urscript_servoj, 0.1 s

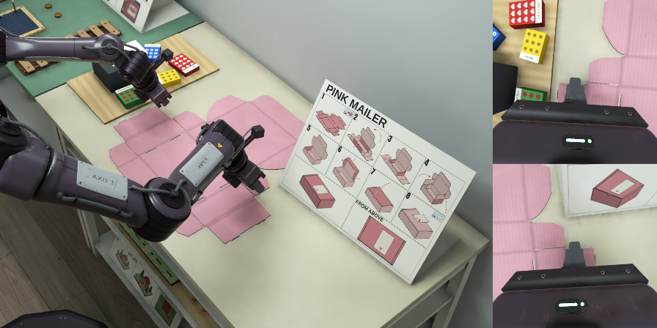R joints 49 28 -66 65 -43 -48 91, 637 -204 852, 44 -16 -88, 0 -98 17, 0. L joints 37 26 -48 67 -36 -56 72, 636 212 852, 44 16 -89, 0 -98 -18, 0. Torso joints 846. Base. Camera -63 -1048 2090, 43 54 -73, 78 -62 0
servoj([0.8493, 0.4969, -1.1596, 1.1265, -0.7498, -0.8325, 1.5926]) # right
rq_move(255) # right
servoj([0.6482, 0.4545, -0.8349, 1.1635, -0.6221, -0.9791, 1.2527]) # left
rq_move(255) # left
set_torso([0.846])
set_base([0.000, 0.000, 0.0000])

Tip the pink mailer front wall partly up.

servoj([0.8522, 0.4587, -1.1888, 1.0321, -0.6826, -0.7874, 1.5404]) # right
servoj([0.6688, 0.4193, -0.8818, 1.0721, -0.5465, -0.9246, 1.2127]) # left
rq_move(254) # left
set_base([0.000, 0.000, -0.0003])
